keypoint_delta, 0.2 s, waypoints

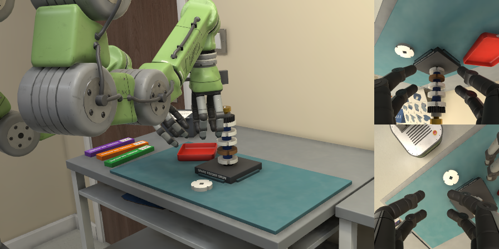R 27 299 1030, 0 100 -1, -16 1 99, 36, tips 18 -26 147, 18 26 147, -18 26 147, -18 -26 147. L -46 345 1171, 61 79 -1, 2 0 100, 65, tips 18 41 146, 18 -41 146, -18 -41 146, -18 41 146. Base. Camera 1353, -2 27 96, 100 7 0

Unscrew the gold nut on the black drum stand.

R513474539480500498523499506i500499500m500500500r500500500 L499500500501500504502500495t500500500i500500500m500500500r500500500 B500500500
